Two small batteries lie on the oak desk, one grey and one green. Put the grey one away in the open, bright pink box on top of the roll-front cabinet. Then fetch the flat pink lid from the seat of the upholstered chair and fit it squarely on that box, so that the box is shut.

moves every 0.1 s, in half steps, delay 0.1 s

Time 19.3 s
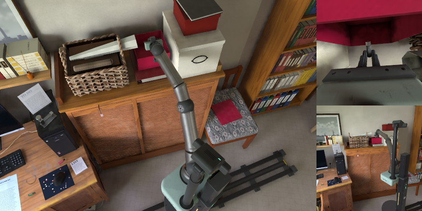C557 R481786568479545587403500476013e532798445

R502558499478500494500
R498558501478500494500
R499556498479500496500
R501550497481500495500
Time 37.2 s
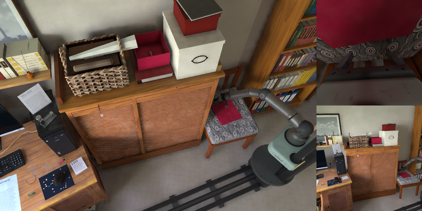C557 R649999606489588545403500476100e709915540

R503520482
R505506469
R511500459
R514500452
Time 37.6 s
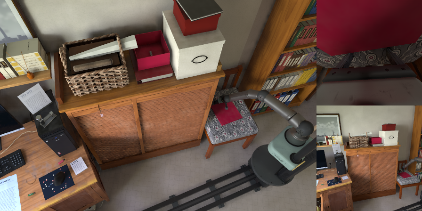C557 R650999602488588546403499476100e706911538

R515500438e470454473
R518500427e459454461
R519500422e453456451
R520500423e457462451
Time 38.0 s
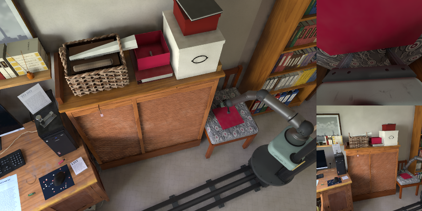C557 R653999587488588546403500476100e697901529

R520500423e471468462
R519500422
R519502422
R519502426
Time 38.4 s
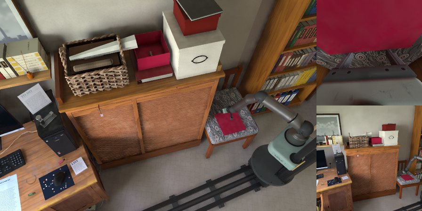C557 R657999570488588546403500476100e693894523

R516502435
R513502446
R510502462e495492491
R506502478
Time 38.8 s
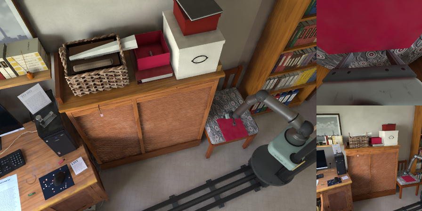C557 R661999557488588545403499476100e693892523

R501502490
hold
hold
hold
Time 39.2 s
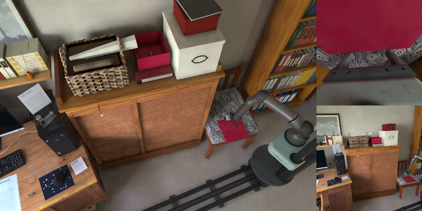C557 R661999555488588546403500476100e693891522

R500478504500500500460
R499454505500502500460
R497442495502506508460
R499446475506512518477e540464530
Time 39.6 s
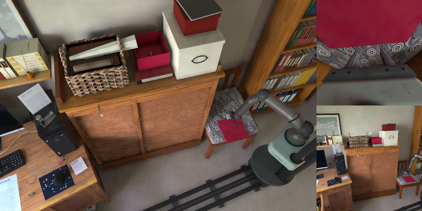C557 R661999555487588546402497478056e695884522

R504466451512518528500e553496555
R505488432514522536500e565546580
R502496420513524539500e594610610
R501494423513524541500e613664610
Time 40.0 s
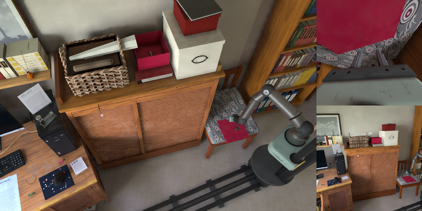C557 R662999541475579557403475492042e711894539

R502490427513524541500
R503490426514526540500e587704535
R503492433514524536500e566692501
R503496461509516523500e533612490
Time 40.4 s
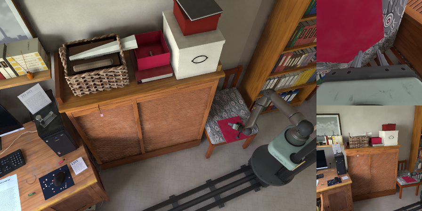C557 R662999525467564569414449506042e730934548

R501500486e507538492
R502502499
hold
hold
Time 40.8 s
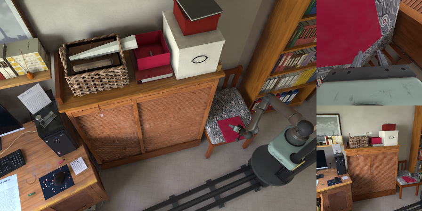C557 R662999524466562571416446507042e731938548

hold
R498500497495492496500
R495502496489482490500
R493502495481468483500
R493504492473458477500
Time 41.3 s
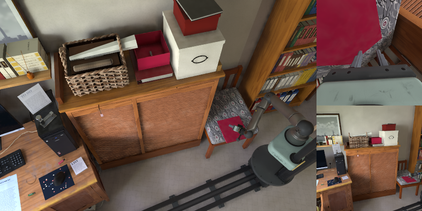C557 R662999523463568564413451502042e734932550

R500502488470454476500
R507502484468454477500
R517502478464456477500
R525500471461458477500
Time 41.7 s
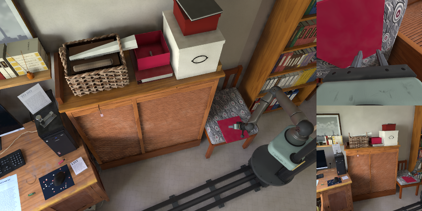C557 R662999520460586533409465480042e743916555

R534494466456462480500
R538490462453468483500
R535486457451482487500
R527484454449496488500e510460497
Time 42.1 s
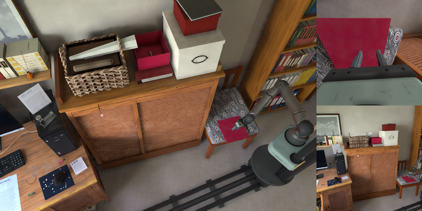C557 R670999512469595493411468467042e747900555

R513484451449510493500
R502488448449522495500
R493490448449530495500
R485490451449536495500
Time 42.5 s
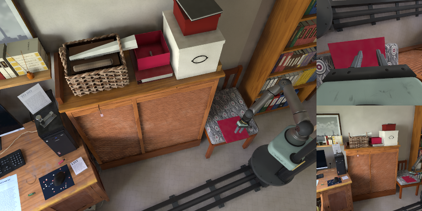C557 R672999502471587461407464490042e754906557

R477492453450538494500e549592504
R472494456454540492500e537582499
R469496458457542490500e520568495
R467500459459542489500
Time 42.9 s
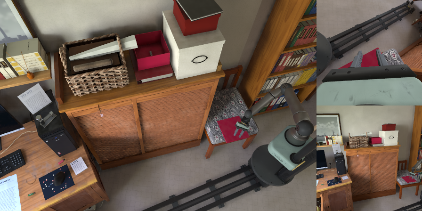C557 R665999490458569441410475535042e761923557

R462508459461542485500
R460514456464544482500
R457524451469546479500
R461534449477542476500
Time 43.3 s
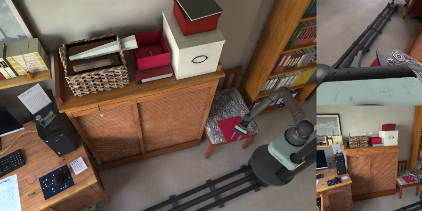C557 R658999482447559439423497564042e752928556

R466536453490534478500
R471534459499528482500
R475536466510526485500
R479538473518524487500
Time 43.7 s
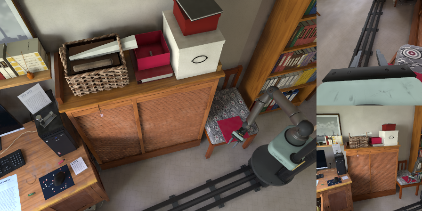C557 R650999472442564449442513581042e718912546

R482538478526522489500
R489540485532524491500
R493542492540524493500e375468357
R499540498547524493500e390482347
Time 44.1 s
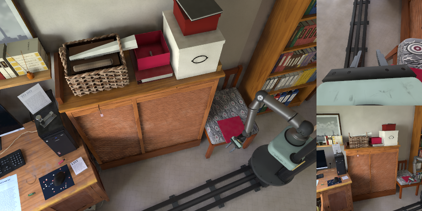C557 R647999468441576474459499591042e689903520

R506538503551526496500e411502351
R513534511555526498500e431520357
R520528514557524499500e446534360
R524524514559522498500e460544364
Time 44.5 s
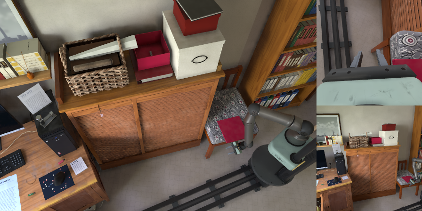C557 R648999469441579516476465590042e673906489

R527516514559522498500
R531510514560522500500
R533502518558522501500
R533496518557522499500
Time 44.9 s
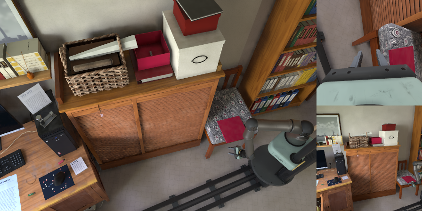C557 R654999473447563557490428569042e669919465

R534490519556522497500
R536486518556524497500
R537480520557526499500
R537476520555526498500e521564448
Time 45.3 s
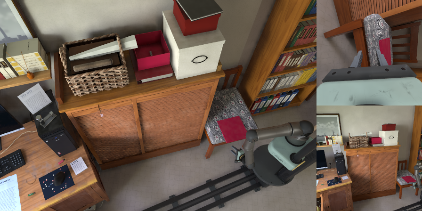C557 R661999477460532586498406534042e672933452

R530478524547524498500e522546439
R522482529537520499500e521534441
R508490537522512501500e514518464
R496496544509504499500e505504485
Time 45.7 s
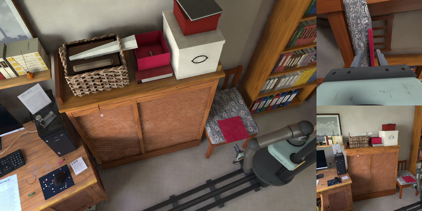C557 R667999485476501597500400501042e676941441

R489500548e498496504
R489500545
R492500535
R494500522
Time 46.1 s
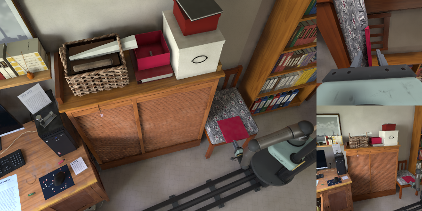C557 R665999493476500597500400500042e675940443

R497500511
hold
hold
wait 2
R499500498
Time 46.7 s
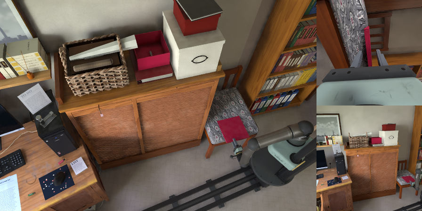C557 R665999495476500597500400500042e675940444

R499502498
hold
hold
hold
R500500500500500500460
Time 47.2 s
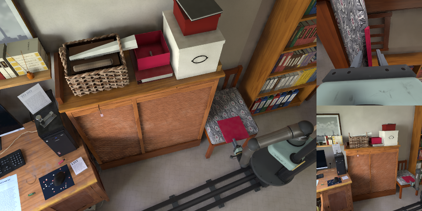C557 R665999495476500597500400500042e675940444

R500500500500500500460
R500500500500500500473
R500500500
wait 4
R500486500
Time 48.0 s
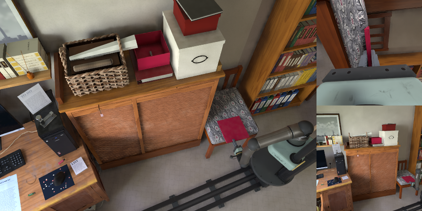C557 R665999495476500597500400500011e675940444

R500470500
R500448500
R500428500
R498406497
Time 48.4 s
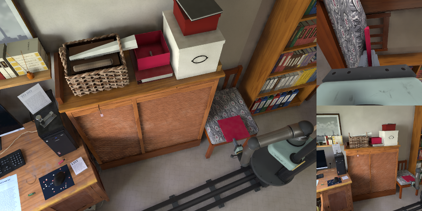C557 R665999495476501597499400501011e673929444

R496392493
R495384491
R495380491503502501500
R495378491
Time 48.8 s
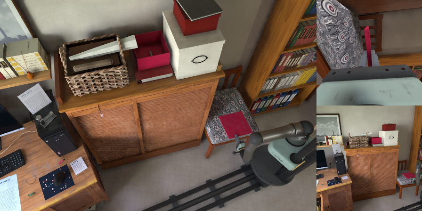C557 R664998493476501597499400501011e671904444

R494376490
R494378490
R496380489
R497380490
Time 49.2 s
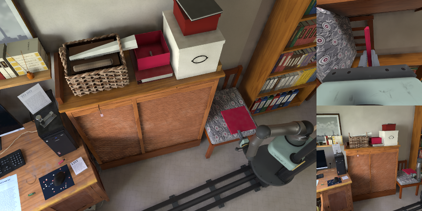C557 R663971491476501597500400501011e678877445

R495380491
R497378490
R498376489
R499378491
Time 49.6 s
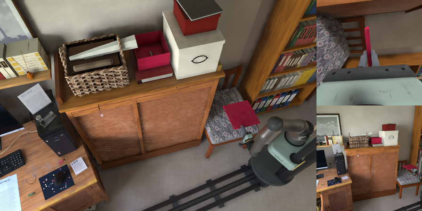C557 R662944489476501597500400501011e692852447

R500380493
R502378492
R505376493
R506378494
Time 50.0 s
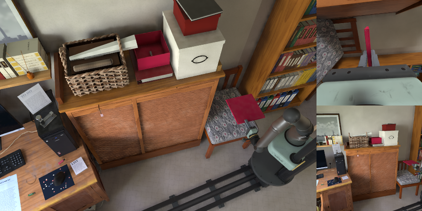C557 R662917487476501597500400501011e713833451

R506380494
R506380494
R509380495
R511378496503500501500
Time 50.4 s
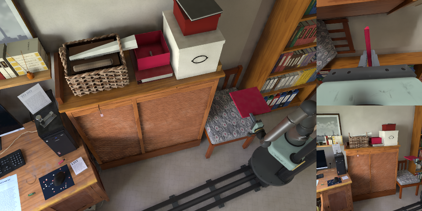C557 R664890486476501597500400500011e735821455

R513376495
R514378496
R515380498
R515382498
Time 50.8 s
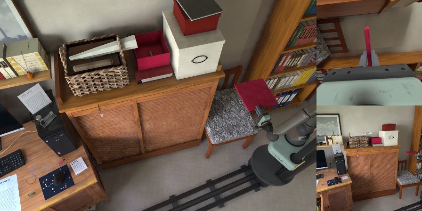C557 R667863485476500597500400500011e755817459

R516382495
R516378495
R516376495
R517378497503498501500
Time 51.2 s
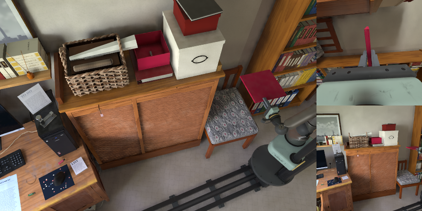C557 R670836484476500597500400500011e767817461

R515380498
R517378497503500501500
R516378495
R517384497
